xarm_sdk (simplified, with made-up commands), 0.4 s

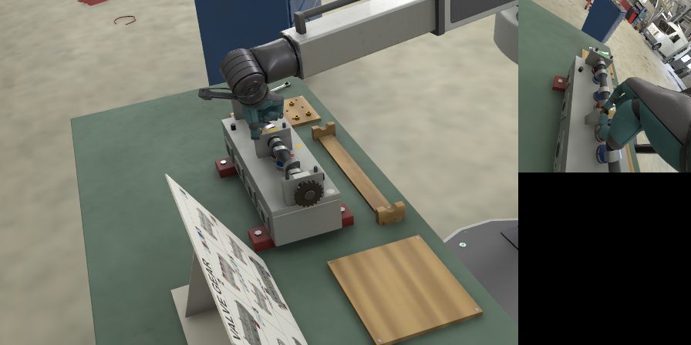R 762 -5 145, 0 -1 -100, -51 -86 1, 0, tips 18 36 104, 18 60 105, 7 32 70, -8 29 64, -17 31 57. Base. Camera 1052 1185 850, -19 -81 -55, -95 30 -12
arm.set_servo_cartesian([761.8, -5.3, 144.8, 179.6, -0.2, -30.8])
arm.set_gripper_position(0)
arm.move_thumb(17.8, 35.8, 104.0)
arm.move_index(18.5, 60.2, 105.0)
arm.move_middle(6.6, 32.4, 69.8)
arm.move_ring(-7.6, 28.8, 64.5)
arm.move_little(-17.0, 31.3, 56.8)
base.move(0.0, 0.0, 0.0)

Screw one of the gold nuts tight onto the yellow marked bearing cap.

arm.set_servo_cartesian([761.1, -6.1, 147.0, 179.6, 0.3, -2.0])
arm.move_thumb(17.9, 33.4, 103.4)
arm.move_index(18.9, 60.5, 104.4)
arm.move_ring(-7.6, 29.6, 64.6)
arm.move_little(-16.7, 31.3, 57.4)
base.move(0.2, 0.0, 0.0)
